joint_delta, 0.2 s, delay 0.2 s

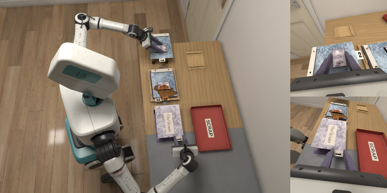R joints 13 54 -3 109 -87 83 -50, 436 -253 866, 20 64 -74, 95 -30 0, 39. L joints 80 76 -89 106 -108 40 20, 582 351 894, 67 -21 -72, -30 -96 0, 55. Torso joints 309. Base. Camera 108 -504 2193, 17 39 -91, 93 -37 1

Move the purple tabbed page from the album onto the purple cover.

R449491505469484474439490 L498515500508509497488490 B500500500
